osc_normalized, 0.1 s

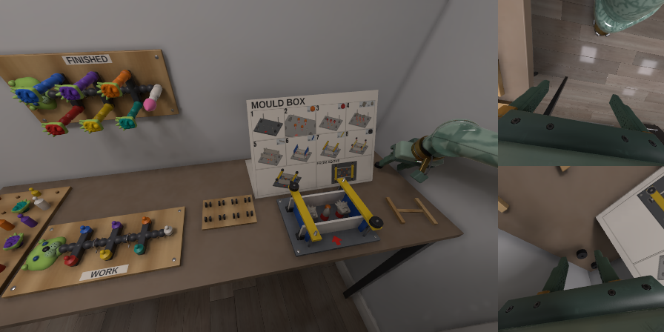R 513 -604 61, 47 -16 -87, 47 88 10, 48. L 252 436 35, 1 -2 -100, -99 13 -1, 110. Base. Head -14 43. Camera 187 -20 484, 71 -18 -68, -25 -97 0

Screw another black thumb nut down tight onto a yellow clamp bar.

[0.058, -0.025, -0.038, -0.058, -0.026, 0.063, 0.13, 0.000, 0.000, 0.000, 0.000, 0.000, 0.000, -1.00, 0.000, 0.000, 0.000, 0.000, 0.000]
